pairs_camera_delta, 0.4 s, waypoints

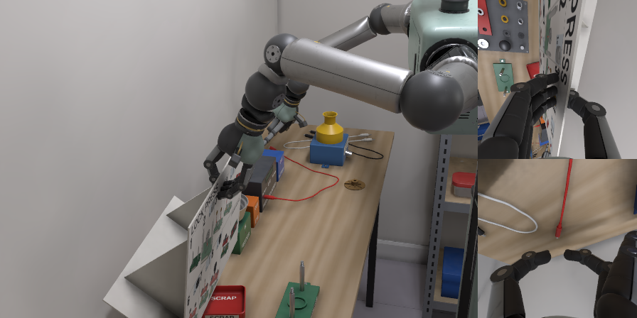R 137 -91 2391, -27 70 66, -71 32 -63, 18, tips 0 -19 129, 23 102 130, 0 17 131, -23 103 129. L -35 54 1374, -36 78 50, -90 -44 3, 0, tips 0 10 145, 23 -6 146, 0 -6 146, -23 -6 146. Base. Camera 1056, -4 -90 -44

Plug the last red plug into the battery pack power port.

R: position x=-5 y=+62 z=+26 rotation rx=-13.2 ry=+15.9 rz=-4.7 grip=+1 thumb thumb_x=+0 thumb_y=+0 thumb_z=+0 index index_x=+0 index_y=+1 index_z=-1 middle middle_x=+0 middle_y=+0 middle_z=-1 ring ring_x=+0 ring_y=-1 ring_z=+0 | L: position x=+1 y=-1 z=-1 rotation rx=+0.1 ry=-0.1 rz=+0.3 thumb thumb_x=+0 thumb_y=-25 thumb_z=-15 index index_x=+0 index_y=+11 index_z=-5 middle middle_x=+0 middle_y=+13 middle_z=-6 ring ring_x=+0 ring_y=+13 ring_z=-6 | base forward=+0 left=+0 turn_left=+0.0
